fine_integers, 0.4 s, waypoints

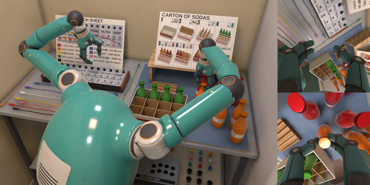R 591 -123 167, 9 0 -100, 0 -100 0, 19, tips 0 -18 146, 12 18 147, -12 18 147. L 292 353 278, 28 -2 -96, 96 -4 28, 49, tips 0 34 145, 12 -32 147, -12 -33 146. Base. Camera -357 -602 955, 55 54 -63, 69 -72 -2
59086,-12283,16740,31370,50,1454,1900,0,-1820,14575,1151,1759,14724,-1151,1821,14682,29247,35259,27761,21054,20175,2824,4937,0,3381,14538,1151,-3239,14659,-1152,-3293,14640,0,0,0

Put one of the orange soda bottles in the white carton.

59091,-12234,16612,31361,-112,1492,0,0,217,13618,1152,63,14003,-1151,206,14046,29144,35198,27830,21004,20255,2875,4893,0,3301,14523,1152,-3254,14634,-1152,-3302,14633,6,-10,-2
